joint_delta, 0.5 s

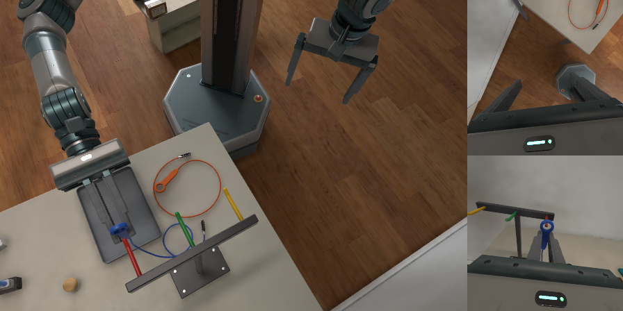R joints 75 11 -66 64 -112 26 -1, 902 122 283, 64 72 -26, 75 -67 0, 15. L joints -18 126 23 122 120 -73 41, 451 388 297, 0 0 -100, 0 -100 0, 128. Torso joints 685. Camera 969 312 889, -43 -8 -90, -32 94 7

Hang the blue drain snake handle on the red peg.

R501479497463525489466485
